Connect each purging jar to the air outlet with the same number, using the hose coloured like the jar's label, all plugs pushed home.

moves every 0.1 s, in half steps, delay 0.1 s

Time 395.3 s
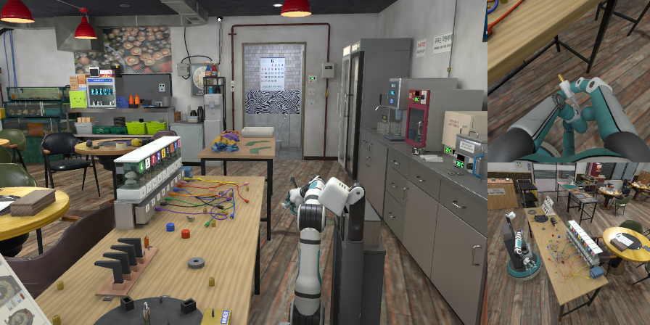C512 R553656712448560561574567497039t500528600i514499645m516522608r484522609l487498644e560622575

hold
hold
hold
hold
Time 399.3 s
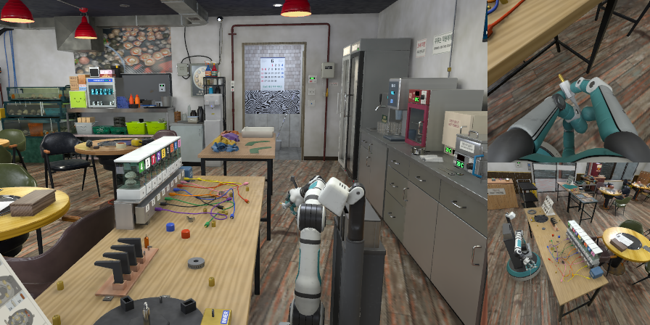C512 R553656712448560561574567497039t500528600i514499645m516522608r484522609l487498644e560622575

R499478498e499476498
R499472498e499470498
R500468500e499466498
R498460501e499460498
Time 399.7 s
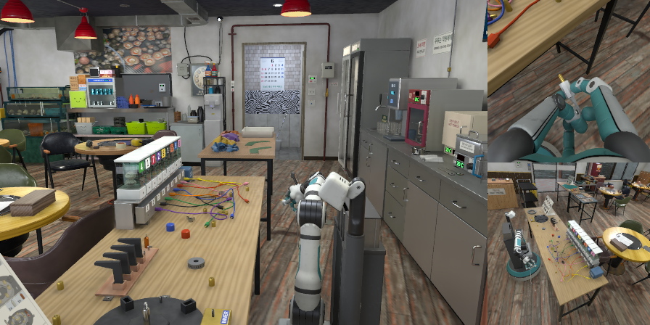C512 R553651712449560561574567497039t500528600i514499645m516522608r484522609l487498644e560618575

R498454501e499458498
R499450498e499458498
R499448498e499458498
R499450498e499458498
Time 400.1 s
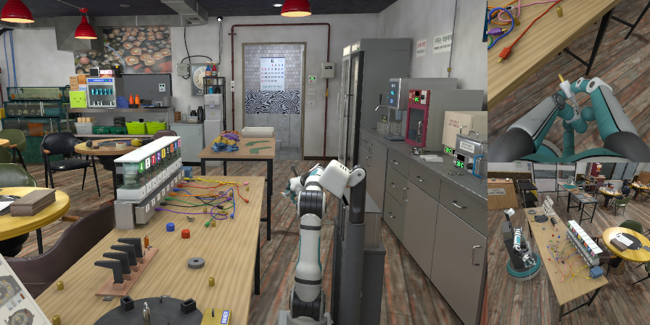C512 R553640712449560561574567497039t500528600i514499645m516522608r484522609l487498644e560609575

R500454500e500458500
R500458500e500458500
R499460498e499458498
R498458499e499458498
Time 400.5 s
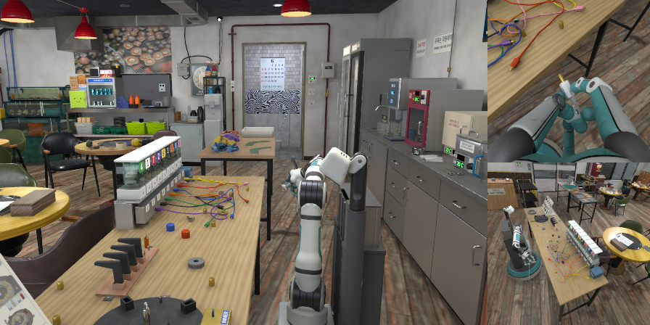C512 R553630712449560561574567497039t500528600i514499645m516522608r484522609l487498644e560600575

R498456499e499458498
R500456500e499458498
R500456500e499458498
R499458498e499458498
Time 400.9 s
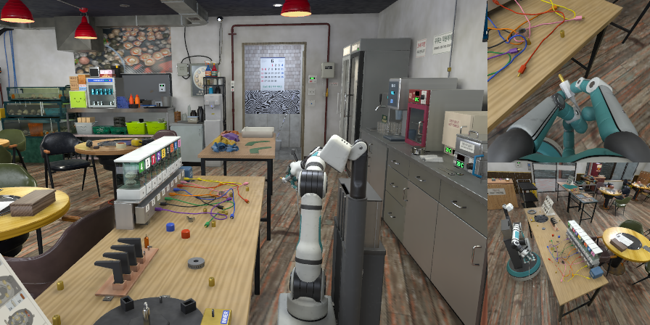C512 R553621712449560562574567497039t500528600i514499645m516522608r484522609l487498644e560591575

R499460498e499458498
R499456498e499458498
R498456501e499458498
R498456501e499458498
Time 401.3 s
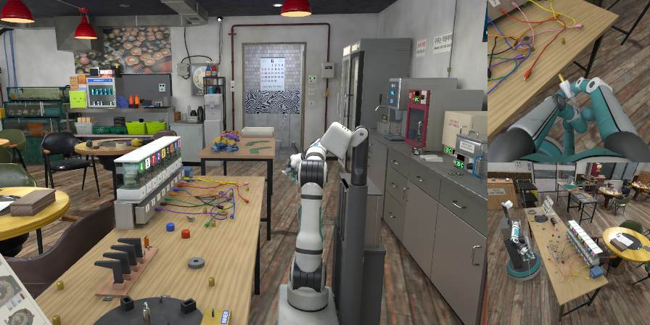C512 R553610712449560562574567497039t500528600i514499645m516522608r484522609l487498644e560579575

R499458498e499458498
R499456498e499458498
R499456498e499458498
R499458498e499458498
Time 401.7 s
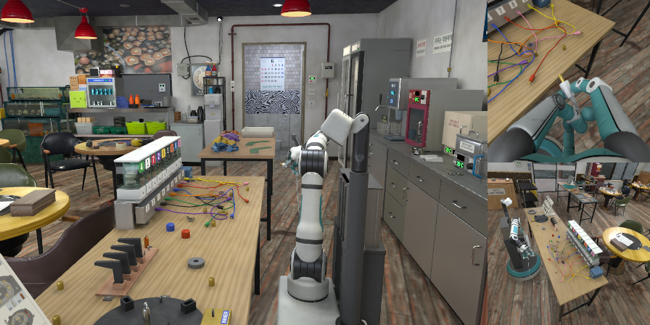C512 R553602712449560561574567497039t500528600i514499645m516522608r484522609l487498644e560572575

R499456498e499458498
R498458501e500458500
R498456501e500458500
R499456498e499458498
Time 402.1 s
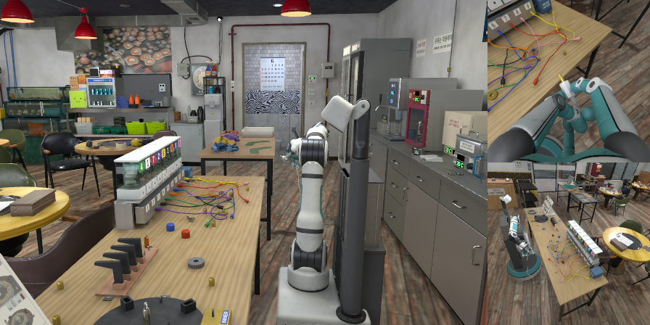C512 R553592712449560561574567497039t500528600i514499645m516522608r484522609l487498644e560560575

R499458498e499458498
R499458498e499458498
R498458501e499458498
R500454500e499458498
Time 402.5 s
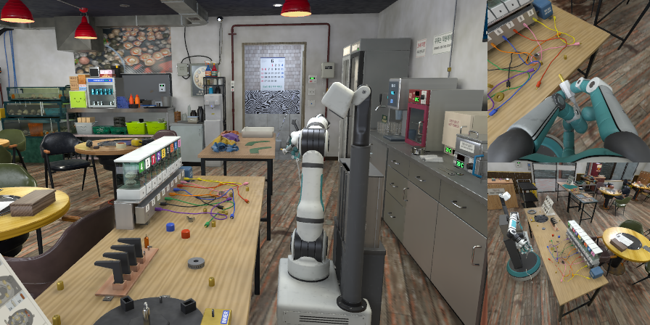C512 R553583712449560561574567497039t500528600i514499645m516522608r484522609l487498644e560551575

R499456498e499458498
R499456498e499458498
R498456499e499458498
R498458499e499458498
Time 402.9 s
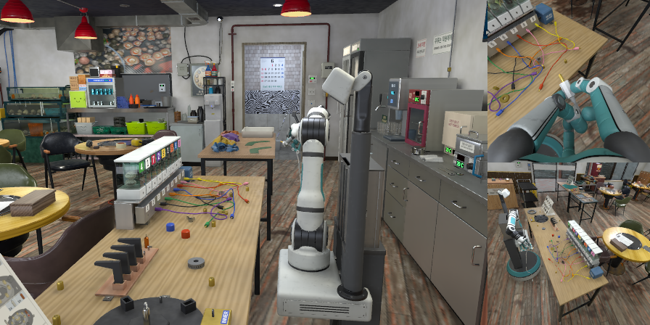C512 R553574712449560561574567497039t500528600i514499645m516522608r484522609l487498644e560544575

R499458498e499458498
R500456500e500458500
R500456500e500458500
R498460499e499458498
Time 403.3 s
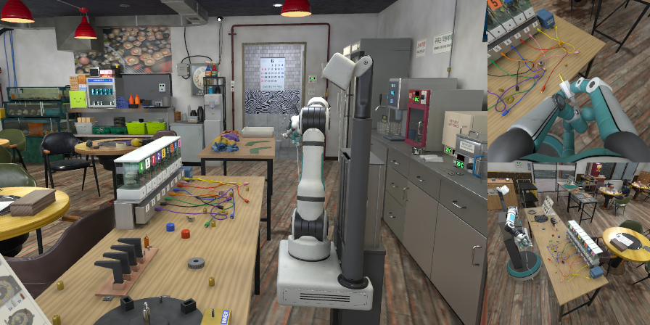C512 R553565712449560561574567497039t500528600i514499645m516522608r484522609l487498644e560535575

R499464498e499458498
R499468498e499458498
R499474498e499468498
R498480499e499482498
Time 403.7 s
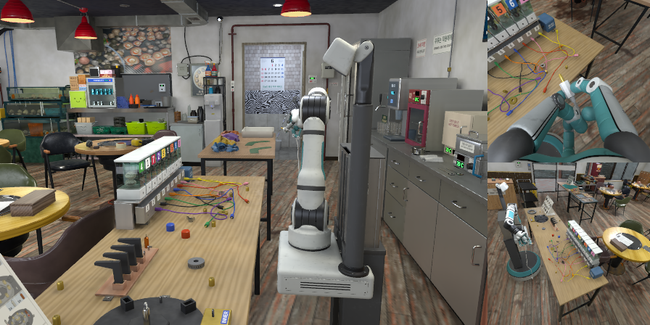C512 R553557712449560561574567496039t500528600i514499645m516522608r484522609l487498644e560524575

R498488499e499492498
hold
hold
hold
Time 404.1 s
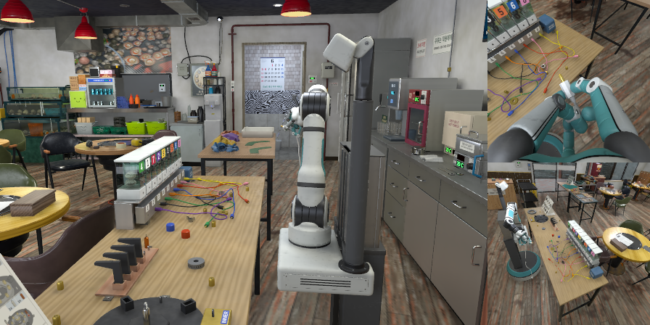C512 R553556712449560561574567497039t500528600i514499645m516522608r484522609l487498644e560523574

hold
hold
hold
hold
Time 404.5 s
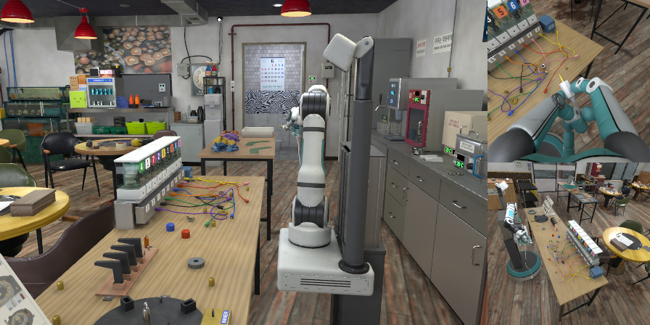C512 R553556712449560561574567497039t500528600i514499645m516522608r484522609l487498644e560523574

R500496500
R500494500
R499488498e499490498
R499480498e499480498
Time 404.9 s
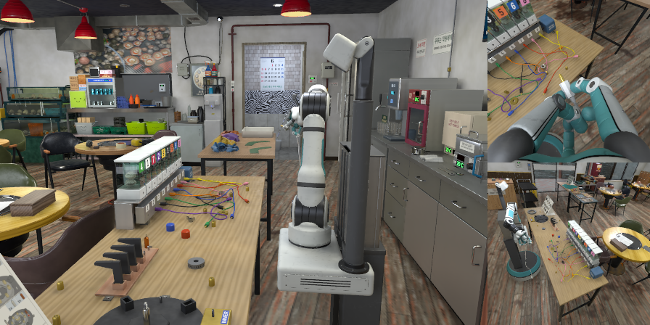C512 R553555712448560561574567497039t500528600i514499645m516522608r484522609l487498644e560522575

R499474498e499474498
R498472499e499470498
R498464499e499464498
R499456498e499460498
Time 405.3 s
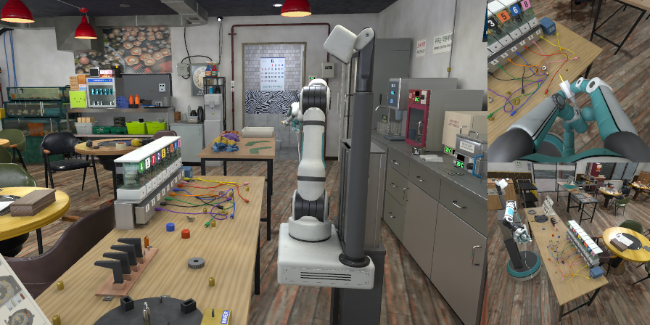C512 R553550712449560561574567497039t500528600i514499645m516522608r484522609l487498644e560518575

R499452498e500458500
R499448498e500458500
R498448499e500458500
R498454499e500458500
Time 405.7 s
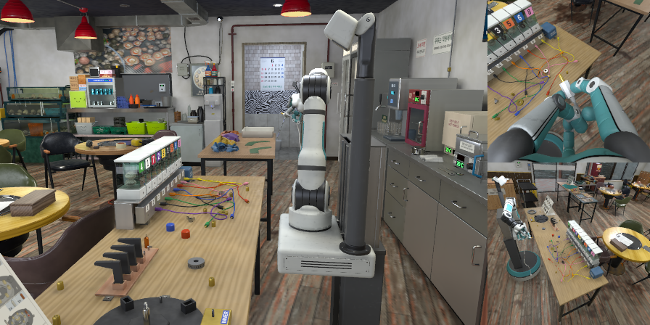C512 R553538712449560562574567497039t500528600i514499645m516522608r484522609l487498644e560506575

R499458498e500458500
R500458500e500458500
R500458500e500458500
R498458499e499458498
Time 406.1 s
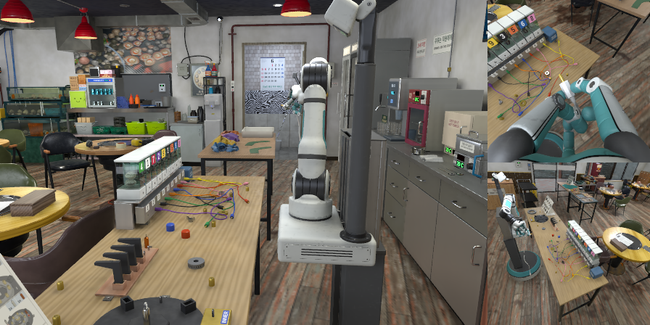C512 R553530712449560561574567497039t500528600i514499645m516522608r484522609l487498644e560499575

R498456499e499458498
R499454498e499458498
R499458498e499458498
R499458498e499458498
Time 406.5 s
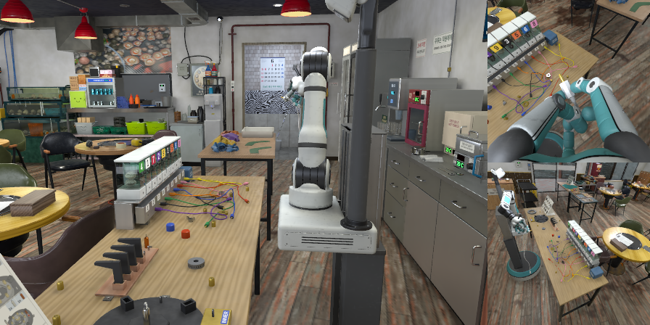C512 R553519712449560561574567497039t500528600i514499645m516522608r484522609l487498644e560488575

R498458499e499458498
R498454499e499458498
R499456498e499458498
R499456498e499458498
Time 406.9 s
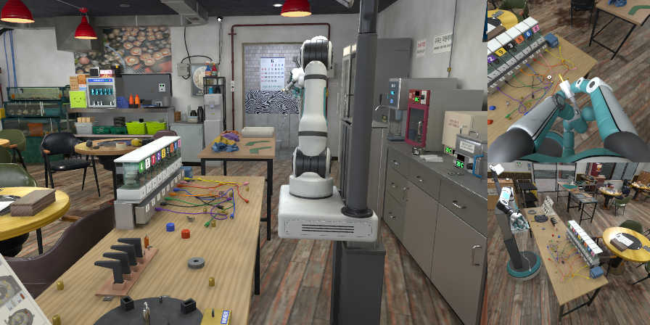C512 R553510712449560561574567497039t500528600i514499645m516522608r484522609l487498644e560478575

R499458498e499458498
R498458499e499458498
R498456499e499458498
R499456498e499458498
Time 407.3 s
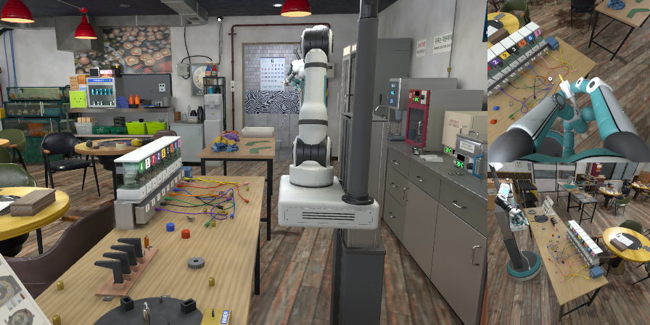C512 R553500712449560561574567497039t500528600i514499645m516522608r484522609l487498644e560469575

R499456498e499458498
R499458498e499458498
R498456499e499458498
R498454499e500458500
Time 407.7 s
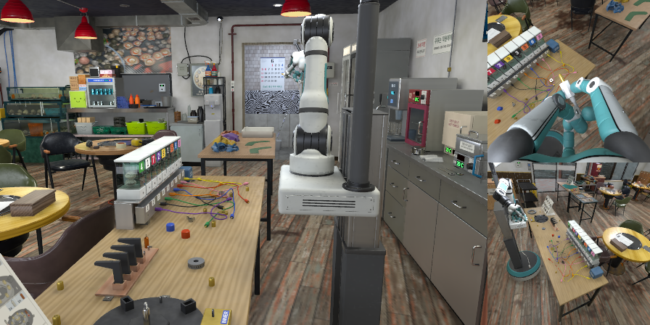C512 R553492712449560561574567497039t500528600i514499645m516522608r484522609l487498644e560462575

R499458498e499458498
R499460498e499458498
R499458498e499458498
R498454499e500458500
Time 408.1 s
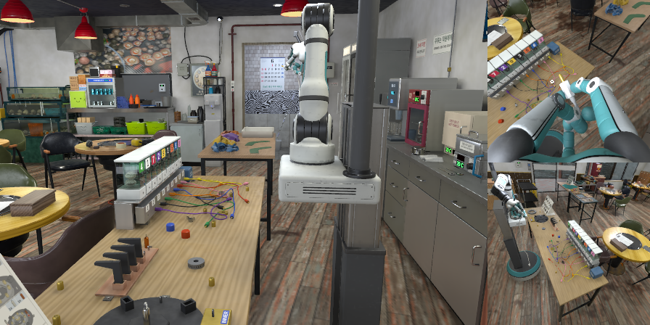C512 R553483712449560561574567497039t500528600i514499645m516522608r484522609l487498644e560453575

R498456499e500458500
R498456499e500458500
R499458498e499458498
R499456498e499458498
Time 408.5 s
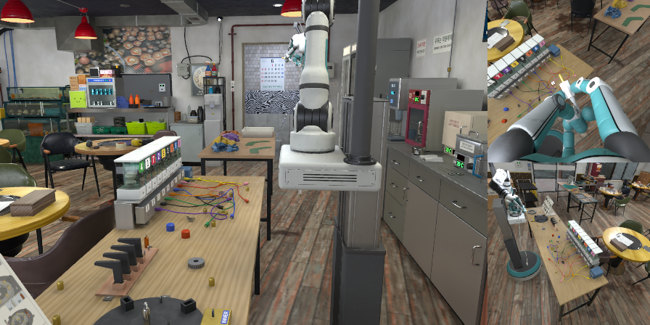C512 R553473712449560561574567497039t500528600i514499645m516522608r484522609l487498644e560441575

R499456498e499458498
R498456499e499458498
R498456499e499458498
R499460498e499458498
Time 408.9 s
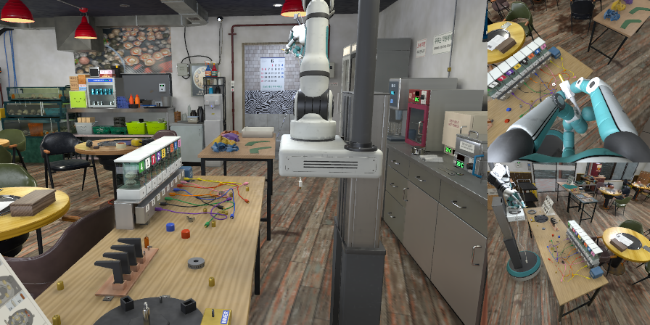C512 R553463712449560561574567497039t500528600i514499645m516522608r484522609l487498644e560432575

R499466498e499458498
R499470498e499462498
R498476499e499472498
R498484499e499484498
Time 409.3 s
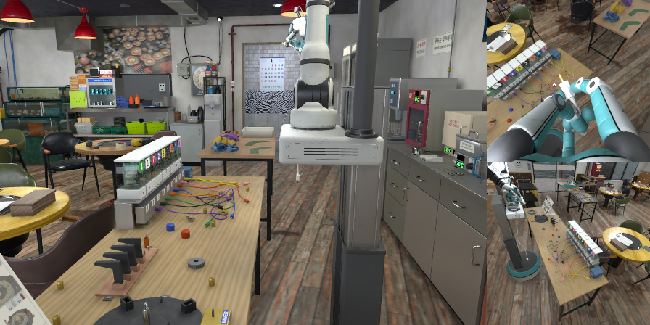C512 R553457712449560561574567496039t500528600i514499645m516522608r484522609l487498644e560425575

R498490499
hold
hold
hold
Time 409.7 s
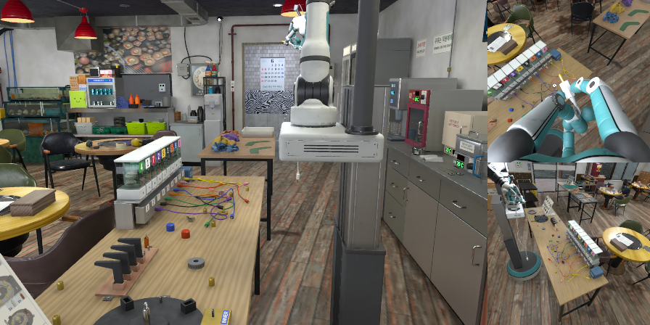C512 R553456712448560561574567497039t500528600i514499645m516522608r484522609l487498644e560423575

hold
hold
hold
R499498498
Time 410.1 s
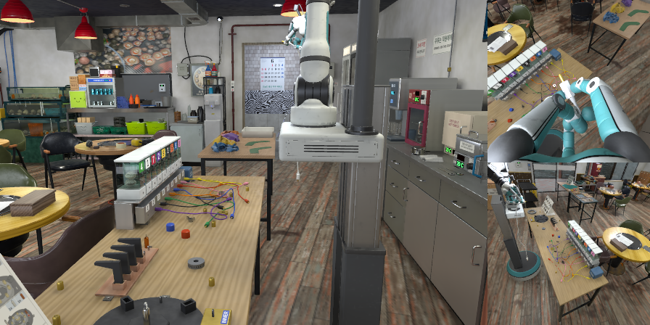C512 R553456712448560561574567497039t500528600i514499645m516522608r484522609l487498644e560423575

hold
hold
hold
hold
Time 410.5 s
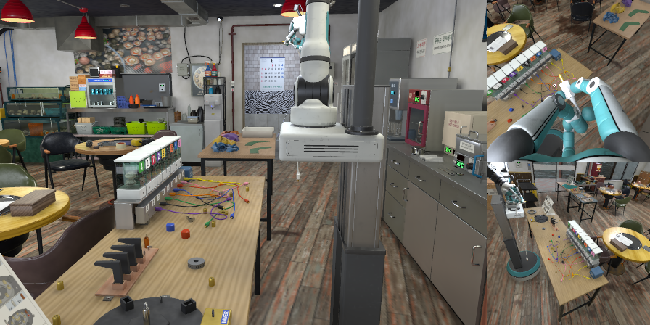C512 R553456712448560561574567497039t500528600i514499645m516522608r484522609l487498644e560423575

hold
hold
hold
hold
hold
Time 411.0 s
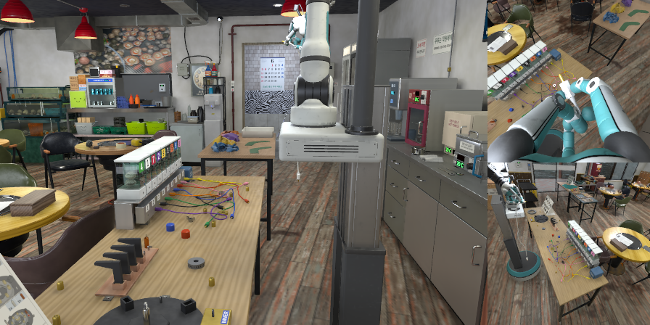C512 R553456712448560561574567497039t500528600i514499645m516522608r484522609l487498644e560423575

hold
R493498496
R488498493
R485496492
R485498492
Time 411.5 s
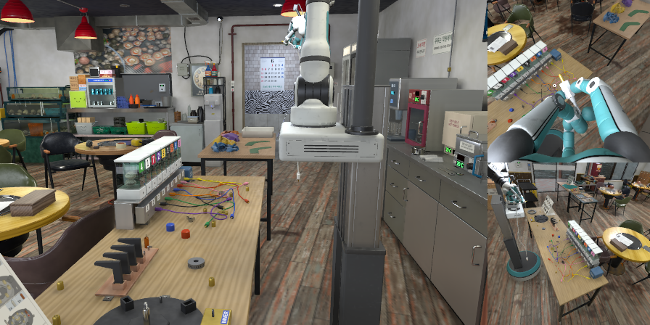C512 R551456711449560561574567497039t500528600i514499645m516522608r484522609l487498644e560423573

R485498492
R483498491
R473496485
R460496478498500501500
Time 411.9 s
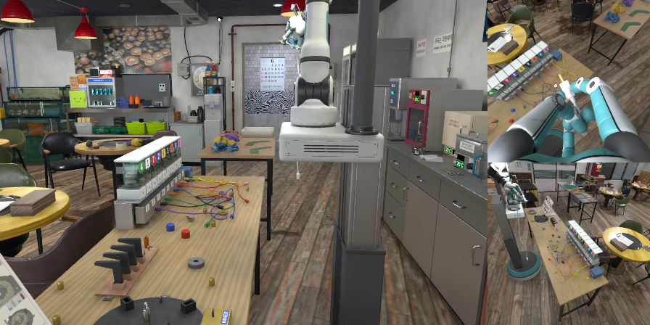C512 R549456710448560561574567496039t500528600i514499645m516522608r484522609l487498644e559422572

R448496474496498499500
R439494470
R429494465496498499500
R423492460496498501500
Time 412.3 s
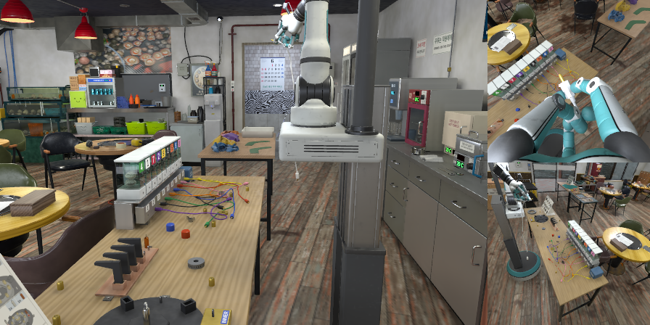C512 R538455705448561560574567496039t500528600i514499645m516522608r484522609l487498644e557422566

R418492458496498501500
R412492455496496499500
R406492451494496500500
R404492449494498500500
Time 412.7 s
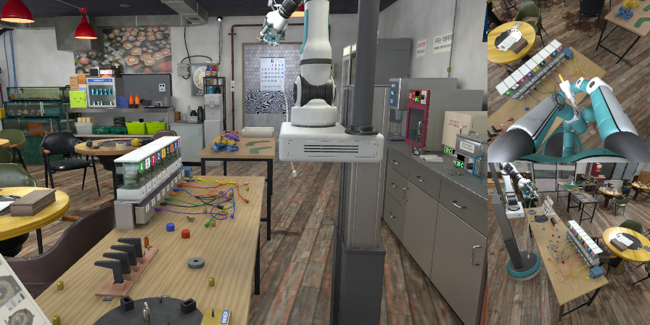C512 R517454694447563556574567495039t500528600i514499645m516522608r484522609l487498644e556421557

R403492448494496500500
R402490446
R404490445494496502500
R406490444494496500500
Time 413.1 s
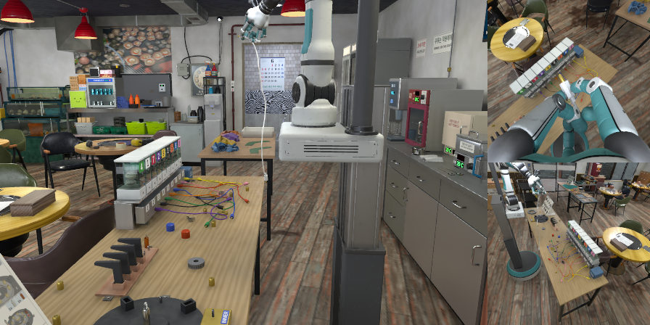C512 R498452684446565554574566494039t500528600i514499645m516522608r484522609l487498644e557421553

R407490446494496500500
R406490444494496500500
R408490442494496500500
R409490440494494502500
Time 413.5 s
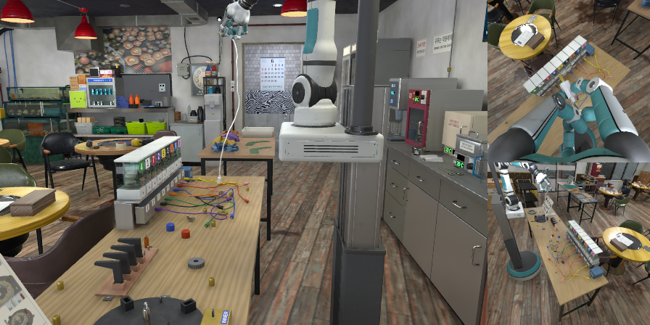C512 R477450672445568549575566492039t500528600i514499645m516522608r484522609l487498644e559421552

R411490439496488501500
R413490438496482499500
R414490436494480500500
R416488435494478500500
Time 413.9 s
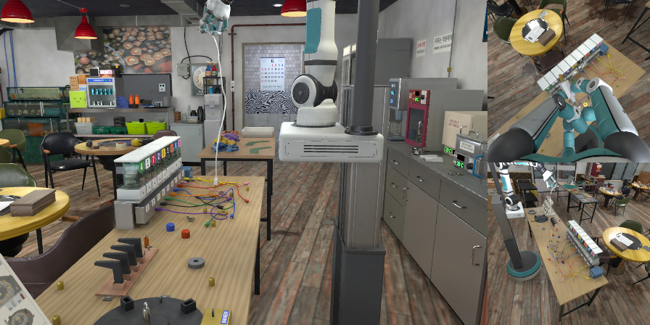C512 R455448656441570541576565497039t500528600i514499645m516522608r484522609l487498644e557421556

R417488433494478500500
R419488430494480500500
R420492428495482497500
R420496428496482499500
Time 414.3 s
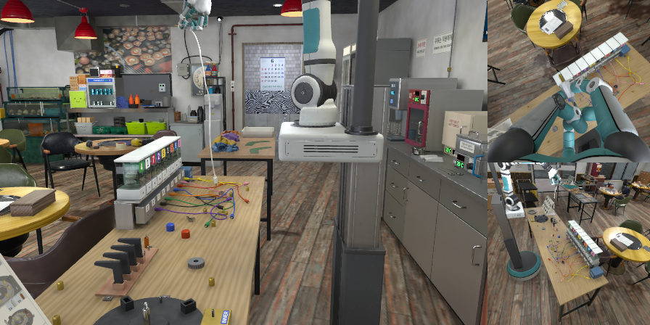C512 R436446640437572529576564506039t500528600i514499645m516522608r484522609l487498644e552421560

R421500430494480500500
R421506432494480500500
R421516432495482497500
R421524432495484497500
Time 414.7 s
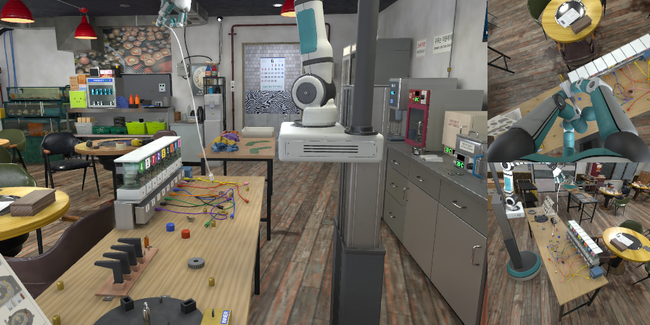C512 R420447626435574518576564513039t500528600i514499645m516522608r484522609l487498644e546422563

R424534435496486499500
R428546440496486499500
R433558445495486497500
R439568449493488498500
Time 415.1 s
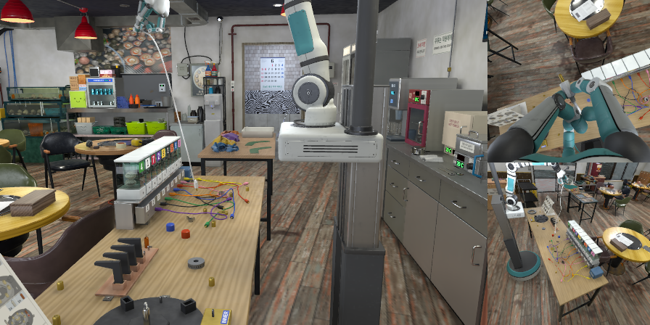C512 R400457610436576508576562520039t500528600i514499645m516522608r484522609l487498644e532425567

R447578455494492500500
R457586461495492497500
R472590460497492497500
R487594456497492497500
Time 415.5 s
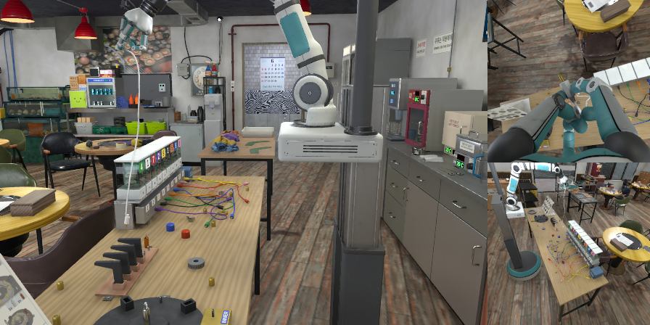C512 R390472601437578501576561523039t500528600i514499645m516522608r484522609l487498644e526427568

R511592453495494497500
R534588454495494497500
R556578458495494497500
R571570458495494497500
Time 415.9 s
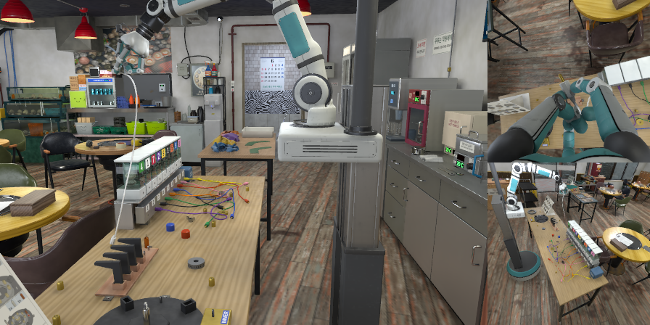C512 R390493590439579496576560525039t500528600i514499645m516522608r484522609l487498644e526427566

R580564461497496497500
R585560464496496495500
R585560462496494495500
R580562460496494495500
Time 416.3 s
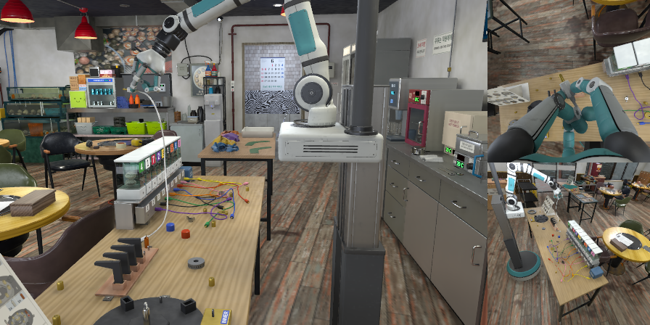C512 R407508581441580491576559526039t500528600i514499645m516522608r484522609l487498644e537423562

R573568457496494495500
R568572455494492495500
R561576453494490495500
R552580451496490495500
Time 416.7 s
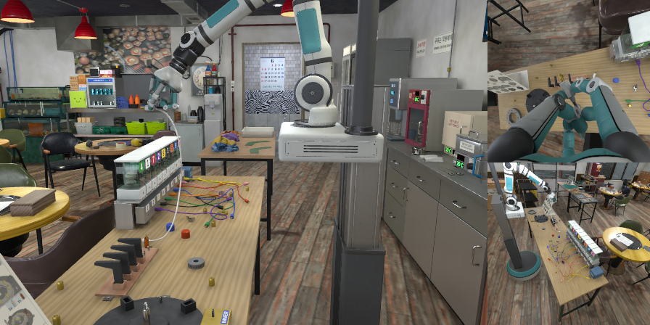C512 R423524571444582486577558528039t500528600i514499645m516522608r484522609l487498644e544422560

R541586450496490495500
R532592455496490495500
R524598474496494495500
R516600497496498495500
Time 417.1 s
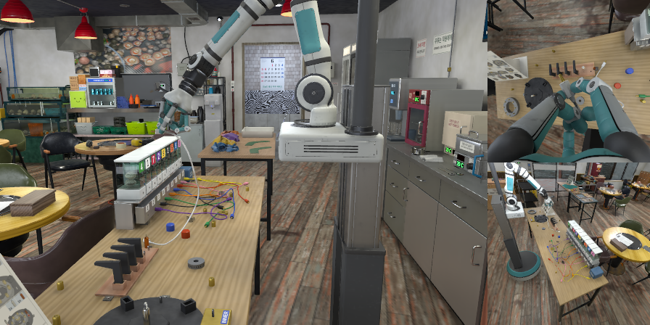C512 R432543560448583480577556532039t500528600i514499645m516522608r484522609l487498644e540423560

R508598527497504497500
R500594550497510497500
R493584567495514497500
R488574579495516497500
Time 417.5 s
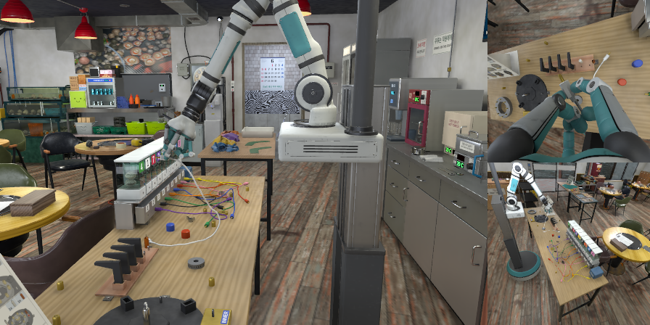C512 R434567566451584479580554527039t500528600i514499645m516522608r484522609l487498644e517431567

R485568584497516497500
R483566584497516497500
R483566584497516497500
R483568582497516497500
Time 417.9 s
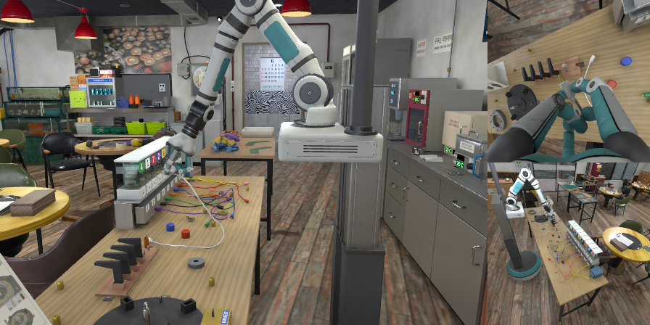C512 R430583584451585482584552515039t500528600i514499645m516522608r484522609l487498644e504441579

R482570580497514497500
R482572580497514497500
R482572579497514497500
R481574575498512499500
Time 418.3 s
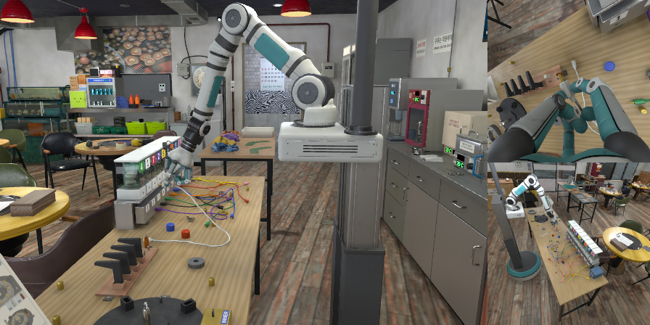C512 R425600602451586485587550505039t500528600i514499645m516522608r484522609l487498644e494456592

R480576573498512499500
R480578573498512499500
R477578571498510499500
R474578566500510500500
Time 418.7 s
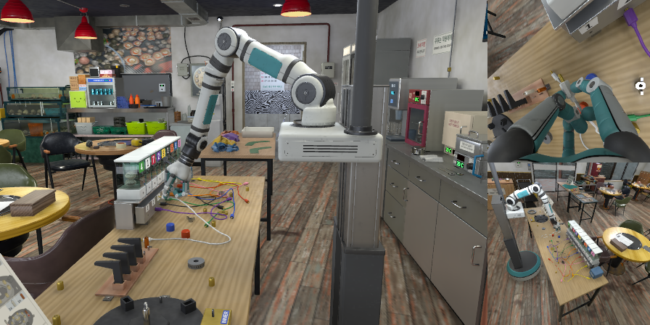C512 R421615616451586486587549497039t500528600i514499645m516522608r484522609l487498644e490469600

R466576560
R460574556502506499500
R456562542
R457546525
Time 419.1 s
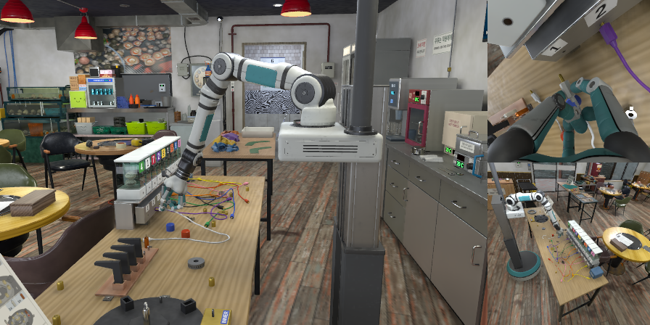C512 R413635631452587488588548491039t500528600i514499645m516522608r484522609l487498644e485495608

R472524510
hold
hold
R501494498501500502500
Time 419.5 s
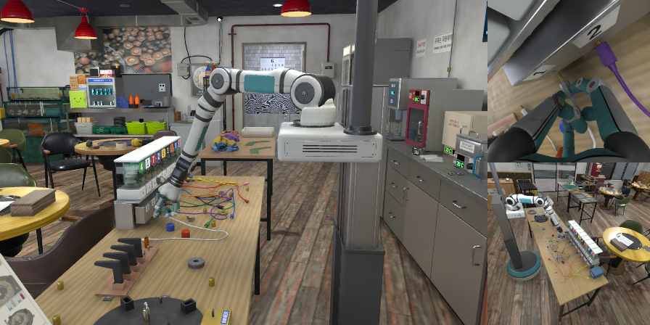C512 R408640634452587489587548491039t500528600i514499645m516522608r484522609l487498644e484500608

hold
R502498499
hold
hold
